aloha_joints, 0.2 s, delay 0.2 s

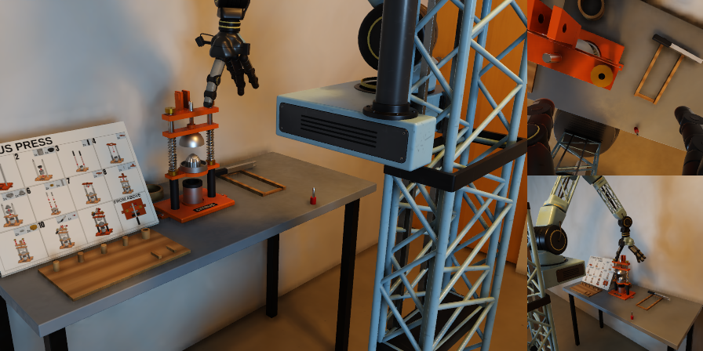R joints -19 28 -27 121 26 32 45, 622 -31 333, 8 2 -100, 31 -95 1, 152, tips 0 -91 176, 30 125 157, 0 90 178, -30 125 157. Torso joints 616. Base. Camera -520 963 629, 66 -67 -34, -71 -71 1
[-0.330, 0.481, -0.471, 2.120, 0.459, 0.555, 0.780, 1.00, 0.000, -0.091, 0.176, 0.030, 0.125, 0.157, 0.000, 0.090, 0.178, -0.030, 0.125, 0.157, 0.616, 0.000, 0.000, 0.000]

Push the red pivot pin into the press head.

[-0.181, 0.474, -0.353, 2.211, 0.541, 0.415, 0.562, 0.90, 0.000, -0.081, 0.176, 0.030, 0.124, 0.158, 0.000, 0.076, 0.178, -0.030, 0.125, 0.157, 0.616, 0.000, 0.000, 0.000]
